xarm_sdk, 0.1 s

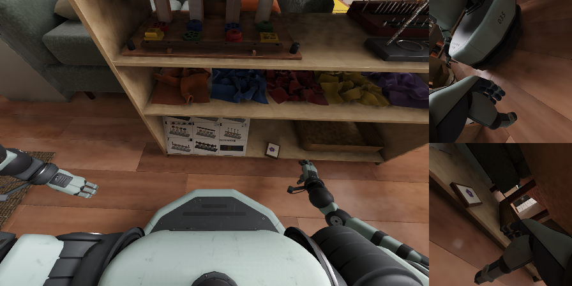R 371 -410 89, 31 -16 -94, 90 -26 34, 81, tips 12 -11 103, 18 88 105, 4 90 105, -11 90 102. L 250 468 217, 5 17 -98, 26 95 18, 36, tips 13 -15 104, 17 -64 105, 3 -64 105, -11 -64 102. Base. Head 0 57. Camera 121 0 741, 54 0 -84, 0 -100 0
right.set_servo_cartesian([371.0, -410.2, 88.9, 160.1, 3.9, 72.5])
right.set_gripper_position(850)
right.move_thumb(12.5, -10.5, 103.1)
right.move_index(18.0, 87.6, 104.8)
right.move_middle(3.7, 89.6, 104.8)
right.move_ring(-10.6, 90.3, 102.0)
left.set_servo_cartesian([250.0, 468.0, 216.6, 169.7, 0.0, 164.9])
left.set_gripper_position(384)
left.move_thumb(12.9, -14.6, 104.2)
left.move_index(17.2, -63.6, 104.9)
left.move_middle(3.4, -63.6, 105.4)
left.move_ring(-10.5, -64.1, 102.2)
base.move(0.0, 0.0, 0.0)
head.move(-0.1, 57.3)

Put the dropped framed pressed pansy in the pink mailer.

right.set_servo_cartesian([376.9, -383.9, 91.3, 163.6, 6.1, 87.8])
right.move_thumb(12.4, -10.7, 103.0)
right.move_index(18.1, 89.0, 104.2)
right.move_middle(3.8, 89.8, 104.7)
left.set_servo_cartesian([249.8, 468.0, 216.8, 169.7, 0.0, 164.9])
left.set_gripper_position(383)
left.move_index(17.5, -64.0, 105.1)
left.move_middle(3.5, -64.2, 105.3)
left.move_ring(-11.0, -64.4, 102.6)
base.move(-0.1, 0.1, 0.0)
